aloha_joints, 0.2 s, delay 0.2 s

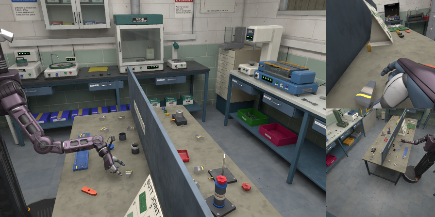R joints 16 29 0 70 -28 -69 139, 497 -519 44, 64 -37 -68, -50 -87 0, 46, tips 12 -1 105, 13 79 105, 5 36 62, -8 34 56, -18 33 50. Torso joints 783. Base. Camera 214 -1465 812, 45 80 -40, 87 -50 -1
[0.274, 0.500, 0.000, 1.228, -0.486, -1.211, 2.427, 0.57, 0.012, -0.001, 0.105, 0.013, 0.079, 0.105, 0.005, 0.036, 0.062, -0.008, 0.034, 0.056, -0.018, 0.033, 0.050, 0.783, 0.000, 0.000, 0.000]

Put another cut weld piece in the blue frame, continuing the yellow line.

[0.389, 0.483, -0.032, 0.985, -0.535, -1.081, 2.489, 0.52, 0.012, 0.003, 0.105, 0.013, 0.075, 0.106, 0.005, 0.036, 0.062, -0.008, 0.034, 0.056, -0.018, 0.033, 0.050, 0.783, 0.000, 0.000, 0.000]
